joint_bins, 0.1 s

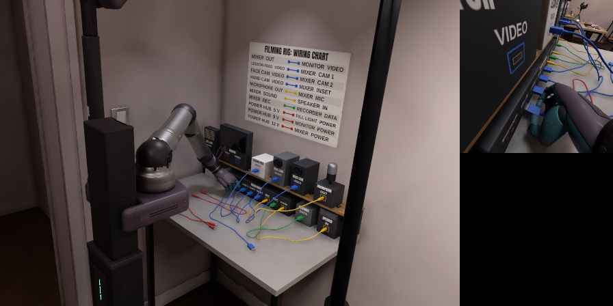R joints -37 81 -7 57 -47 53 166, 668 220 23, 48 7 -88, 4 -100 -5, 6, tips 19 32 107, 18 62 108, 6 45 63, -10 41 58, -20 38 54. Torso joints 786. Base. Camera -591 -1021 858, 66 67 -34, 72 -69 5

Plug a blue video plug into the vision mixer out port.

128 128 128 127 128 128 128 0 128 128 128 128 128 128 128 128 128 128 128 128 128 128 128 128 128 128 128
